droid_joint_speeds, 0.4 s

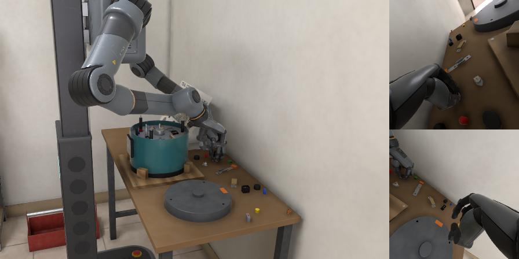R joints -37 44 -27 130 -11 -47 48, 333 -248 204, 0 0 -100, 100 0 0, 1, tips 17 34 108, 25 59 109, 6 44 75, -13 40 67. L joints 25 21 -55 61 66 -32 -45, 506 69 19, 0 0 -100, -42 91 0, 6, tips 16 -35 124, 24 -57 125, 6 -58 124, -13 -41 60. Torso joints 837. Base. Camera -178 -1300 682, 37 87 -33, 93 -37 5

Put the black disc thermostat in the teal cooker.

[0.00, 0.00, 0.00, 0.00, 0.00, 0.00, 0.00, 0.98, 0.000, 0.000, 0.000, 0.000, 0.000, 0.000, 0.000, 0.000, 0.000, 0.000, 0.000, 0.000, -0.08, 0.14, 0.01, 0.41, -0.32, -0.12, 0.38, 1.00, 0.000, 0.000, 0.000, 0.000, 0.000, 0.000, 0.000, 0.000, 0.000, 0.000, -0.002, -0.005, 0.000, 0.000, 0.000, 0.000]
